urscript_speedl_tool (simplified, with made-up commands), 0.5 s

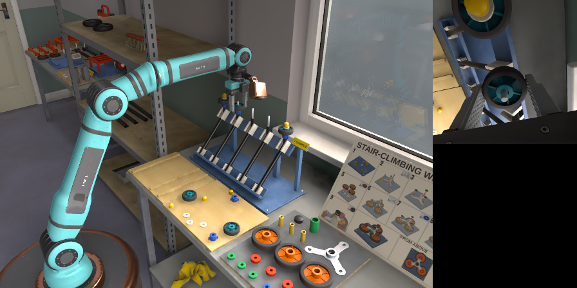R 80 671 1511, 0 100 0, 79 0 61, 56. Base. Camera 924, -1 49 87, 100 2 0

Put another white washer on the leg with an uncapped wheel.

speedl(in_tool([-0.001, -0.007, -0.049, 0.00, 0.00, 0.00]), a=5)
rq_move(96)
set_base([0.000, 0.000, 0.000])
